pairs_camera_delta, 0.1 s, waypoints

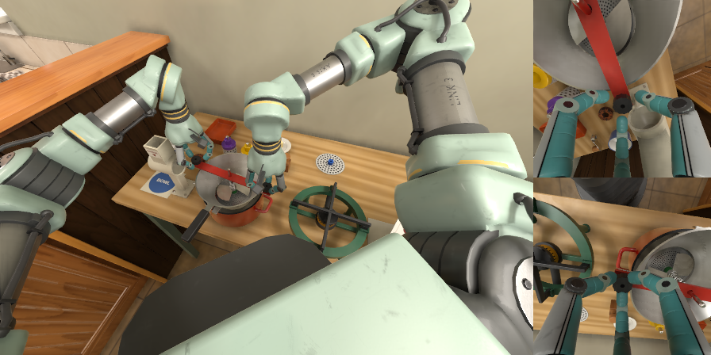R 1 25 524, 0 61 79, -75 -52 41, 21, tips 0 -17 147, 15 9 146, -17 10 146. L -221 -59 587, -1 61 79, -22 77 -60, 43, tips 0 30 146, 25 -15 146, -26 -15 147. Base. Head -24 52. Camera 605, 0 -61 -79

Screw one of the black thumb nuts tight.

R: position x=+1 y=+1 z=+1 rotation rx=+0.0 ry=-0.1 rz=+0.6 grip=-15 thumb thumb_x=-1 thumb_y=+9 thumb_z=-4 index index_x=-13 index_y=-5 index_z=-6 middle middle_x=+15 middle_y=-8 middle_z=-7 | L: position x=+0 y=+0 z=+0 rotation rx=+0.0 ry=+0.7 rz=+0.2 grip=-10 thumb thumb_x=+0 thumb_y=-4 thumb_z=+0 index index_x=-4 index_y=+2 index_z=+0 middle middle_x=+5 middle_y=+3 middle_z=+0 | base forward=+0 left=+0 turn_left=+0.0 | head pan=+0.5 tilt=+0.1
